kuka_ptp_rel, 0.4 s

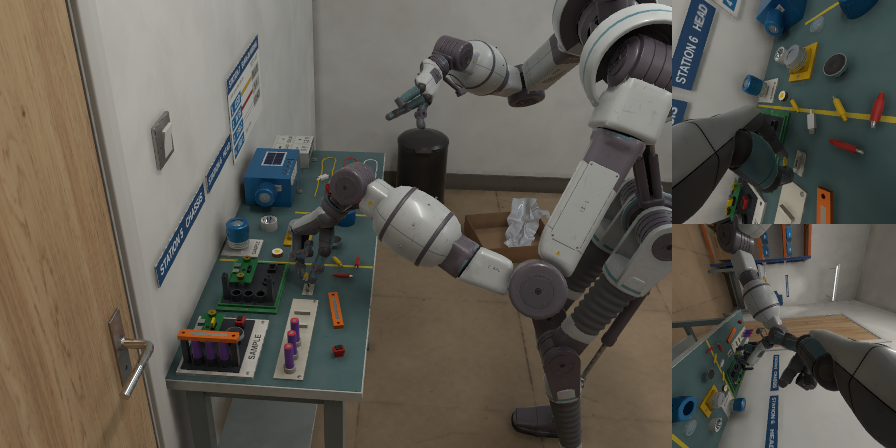R joints 30 47 -21 141 -124 44 129, 548 -74 1103, 80 26 -55, -10 95 29, 0, tips 81 107 104, 24 70 156, 8 55 93. L joints 38 26 -17 103 18 -82 -23, 721 287 851, 9 45 -89, -82 54 19, 4, tips 21 -42 153, 24 -76 154, 9 -56 79. Torso joints 517. Base. Camera 504 1614 1807, 10 -85 -52, -99 -11 -1

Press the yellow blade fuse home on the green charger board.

R: SET_thumb({thumb_x -1.0, thumb_y 0.0, thumb_z 0.0})
R: SET_index({index_x 1.2, index_y -0.1, index_z 0.7})
L: PTP_REL {A1 4.33, A2 0.91, A3 2.94, A4 -7.46, A5 18.35, A6 -4.77, A7 -10.19}
L: GRIP(0.0)
